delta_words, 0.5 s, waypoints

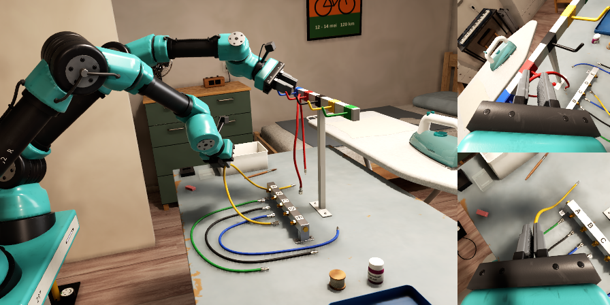R -48 405 1088, 27 71 65, 95 -8 -30, 6. L 173 188 1109, 80 45 -41, -60 51 -61, 17. Camera 1370, -3 33 94, 100 9 0

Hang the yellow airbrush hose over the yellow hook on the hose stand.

R right 40 up 139 near 29 tipaway 5 ccw 4 tipright 7 close 6 L left 33 up 14 away 6 cw 1
